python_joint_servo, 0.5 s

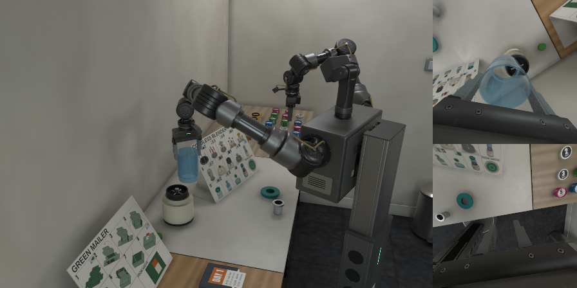R joints 139 42 -125 121 -73 30 -43, 442 -311 325, 0 0 -100, 44 -90 0, 36. L joints 127 29 -128 87 -74 33 114, 574 307 309, 0 -1 -100, 46 89 -1, 91. Torso joints 743. Base. Camera -527 1480 1092, 57 -71 -42, -78 -63 0
right.servo_j([2.428, 0.728, -2.176, 2.111, -1.270, 0.525, -0.757])
right.gripper.move(0.036)
left.servo_j([2.214, 0.503, -2.228, 1.513, -1.289, 0.579, 1.997])
left.gripper.move(0.091)
torso.move(0.743)
base.move(0.000, 0.000, 0.000)

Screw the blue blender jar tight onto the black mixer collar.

left.servo_j([2.136, 0.518, -2.266, 1.353, -1.296, 0.557, 2.131])
left.gripper.move(0.081)
base.move(0.000, 0.000, -0.001)
